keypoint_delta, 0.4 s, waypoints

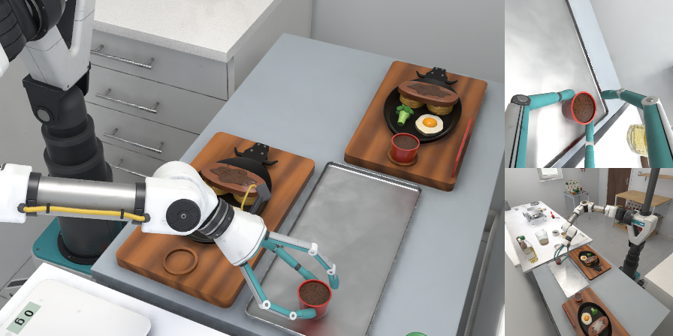R 110 862 664, 76 64 -14, 16 -39 -91, 55, tips 0 -35 199, 26 15 198, -30 19 199. Base. Camera 1763, 0 67 75, 100 0 0

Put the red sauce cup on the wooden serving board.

R500491500503491483496507518t500508499i494497499m509492498 B500500500
